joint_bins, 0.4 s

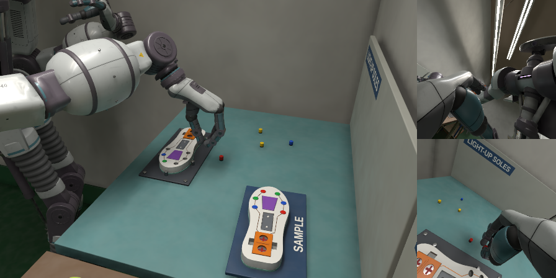R joints 10 56 -22 123 17 -80 68, 532 -382 84, 2 -1 -100, 89 -46 3, 2, tips 21 46 153, 33 69 154, 9 67 154. L joints -8 13 -6 133 127 -93 0, 163 39 345, -87 -49 0, -40 72 -57, 119, tips 21 13 152, 30 -130 154, 6 -130 154. Torso joints 568. Base. Camera 395 -1182 525, 16 86 -48, 99 -17 1

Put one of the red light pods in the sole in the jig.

83 150 142 144 120 147 151 0 128 128 128 128 128 128 128 128 128 127 128 128 127 128 128 128 255 128 128 128 128 128 128 128 128 128 129 128 128 128
